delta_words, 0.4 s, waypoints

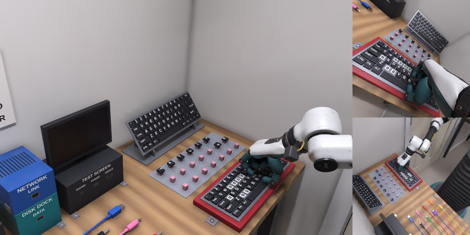R 238 537 646, 0 100 0, -77 -1 64, 13, tips 18 27 106, 17 67 108, 6 43 73, -10 41 63, -22 40 57. Base. Camera 1360, 3 49 87, 100 -5 0

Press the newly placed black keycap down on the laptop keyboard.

R left 16 up 3 away 11 tipaway 3 tipleft 3 open 1t500500500i500500500m500500501r500500502l500500501 B500500500
